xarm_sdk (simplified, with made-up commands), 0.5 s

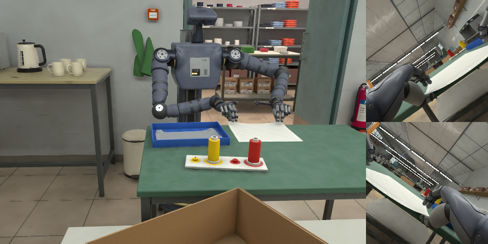R 538 53 18, 76 0 -65, 65 0 76, 22, tips 15 28 124, 24 65 125, 6 65 125, -10 40 66, -21 39 60. L 578 283 16, 72 -26 -64, -61 22 -76, 21, tips 16 -28 124, 24 -63 125, 6 -65 125, -10 -40 66, -21 -39 60. Base. Camera 1840 -517 465, -92 23 -31, 23 97 1
right.set_servo_cartesian([538.3, 52.9, 17.5, 130.2, 0.0, 90.3])
right.set_gripper_position(197)
right.move_thumb(15.2, 27.8, 124.0)
right.move_index(23.7, 65.5, 125.2)
right.move_middle(6.5, 64.6, 125.1)
right.move_ring(-10.0, 40.0, 66.2)
right.move_little(-21.5, 39.0, 60.0)
left.set_servo_cartesian([578.1, 282.9, 16.0, -130.1, -0.2, -109.9])
left.set_gripper_position(188)
left.move_thumb(15.6, -27.7, 124.2)
left.move_index(23.8, -63.1, 125.4)
left.move_middle(6.4, -64.6, 125.1)
left.move_ring(-9.6, -40.1, 66.5)
left.move_little(-21.3, -39.2, 59.8)
base.move(0.0, 0.0, 0.0)

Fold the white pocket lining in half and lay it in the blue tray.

right.set_servo_cartesian([534.0, 53.9, 12.0, 130.2, 0.0, 90.3])
right.set_gripper_position(74)
right.move_thumb(15.3, 32.5, 124.0)
right.move_index(23.7, 56.8, 125.2)
right.move_middle(6.5, 54.8, 125.2)
right.move_ring(-10.1, 40.1, 66.8)
right.move_little(-21.0, 38.3, 59.7)
left.set_servo_cartesian([573.6, 284.0, 10.1, -130.1, -0.2, -109.9])
left.set_gripper_position(46)
left.move_thumb(14.9, -35.3, 124.2)
left.move_index(23.8, -54.0, 125.4)
left.move_middle(6.4, -54.9, 125.2)
left.move_ring(-9.7, -39.9, 66.7)
left.move_little(-21.0, -38.5, 59.2)
